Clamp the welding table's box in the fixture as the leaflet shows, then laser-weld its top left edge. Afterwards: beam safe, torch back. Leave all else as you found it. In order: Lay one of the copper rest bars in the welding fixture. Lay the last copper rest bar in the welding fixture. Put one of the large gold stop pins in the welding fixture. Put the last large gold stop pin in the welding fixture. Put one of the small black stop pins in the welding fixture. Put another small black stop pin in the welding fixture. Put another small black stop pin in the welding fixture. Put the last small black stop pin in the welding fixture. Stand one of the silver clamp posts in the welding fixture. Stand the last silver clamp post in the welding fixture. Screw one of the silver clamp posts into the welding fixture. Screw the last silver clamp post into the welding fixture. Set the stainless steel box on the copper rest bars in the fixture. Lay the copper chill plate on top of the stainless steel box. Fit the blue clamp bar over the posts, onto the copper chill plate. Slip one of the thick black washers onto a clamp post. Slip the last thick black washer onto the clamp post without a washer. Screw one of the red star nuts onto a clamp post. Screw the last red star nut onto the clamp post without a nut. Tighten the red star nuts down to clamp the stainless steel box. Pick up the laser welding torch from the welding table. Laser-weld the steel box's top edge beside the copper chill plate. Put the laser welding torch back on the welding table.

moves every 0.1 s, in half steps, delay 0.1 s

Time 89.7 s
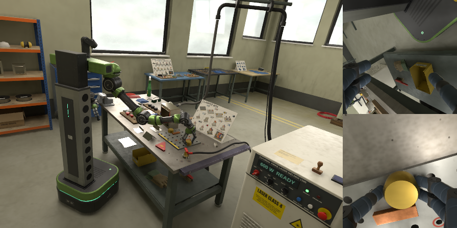C521 R553705632500600500409500458046t500469645i512531647m488532647e455665648 L331714739547569445496564576089t500554645i512447647m488447647e271693682

Rt500498500i500503500m500503500
Rt500497500i500503500m500503500
Rt500492500i500508500m500508500
Rt500490500i500508500m500508500
Rt500493500m500506500
hold
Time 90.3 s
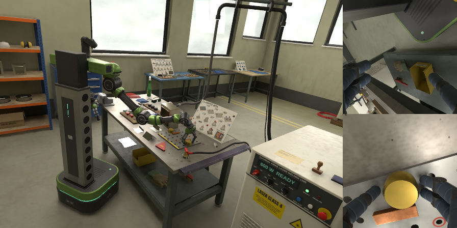C521 R553705632500600500409500458065t500459645i512540647m488541647e455665648 L331714739547569445496564576089t500554645i512447647m488447647e271693682

hold
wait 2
R497486500
R499468499
R500446500
R499432499
